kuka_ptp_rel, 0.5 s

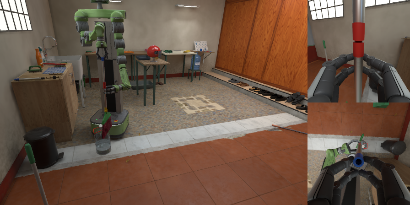R joints -42 28 72 10 57 -144 161, 481 163 1097, 0 0 -100, 47 -88 0, 18, tips 18 -17 147, 18 17 147, -18 7 143, -18 -8 143. L joints 31 12 -4 36 130 -96 -18, 497 161 785, 70 -71 0, -71 -70 0, 13, tips 18 13 146, 18 -16 145, -18 -15 146, -18 14 146. Torso joints 772. Base. Camera 2040 807 1347, -92 -9 -39, -11 99 2

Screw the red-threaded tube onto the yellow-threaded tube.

R: GRIP(28.7)
R: SET_thumb({thumb_x 0.0, thumb_y -11.3, thumb_z 1.0})
R: SET_index({index_x 0.0, index_y 12.9, index_z 2.0})
R: SET_middle({middle_x 0.0, middle_y 9.2, middle_z 1.4})
R: SET_ring({ring_x 0.0, ring_y -8.7, ring_z 1.4})
L: GRIP(0.3)
